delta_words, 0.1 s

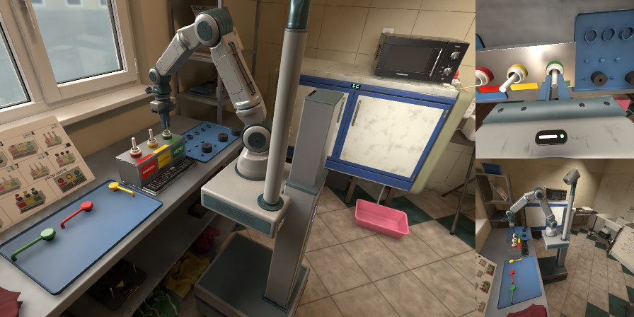R -307 487 1061, 0 100 -1, 46 0 89, 11. Base. Camera 1483, 2 52 85, 100 -5 0

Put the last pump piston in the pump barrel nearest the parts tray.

R right 0 tipaway 0 open 20 B500500500
